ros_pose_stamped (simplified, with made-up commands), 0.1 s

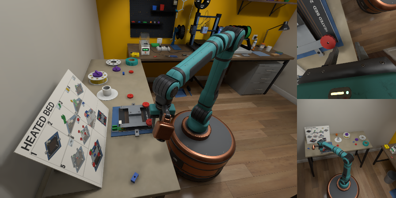R 406 435 48, 0 -1 -100, -98 -22 0, 52. Camera 424 906 563, 8 -79 -61, -99 -14 6
pose: {position: {x: 0.4057, y: 0.4348, z: 0.0481}, orientation: {x: 0.781, y: -0.625, z: 0.000, w: 0.003}}
gripper: {position: 0.0524}

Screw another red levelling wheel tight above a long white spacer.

pose: {position: {x: 0.4344, y: 0.4427, z: 0.0474}, orientation: {x: 0.782, y: -0.624, z: -0.001, w: 0.001}}
